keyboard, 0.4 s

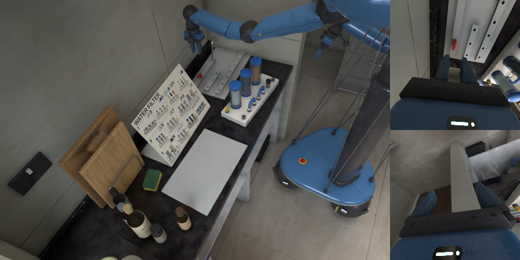R 551 1120 1348, -23 95 19, -62 0 -78, 94. L -127 1003 1317, 0 100 0, 88 0 -47, 28. Base. Camera 1988, -11 79 61, 99 13 0

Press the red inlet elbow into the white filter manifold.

R> f3 L> a1 f4
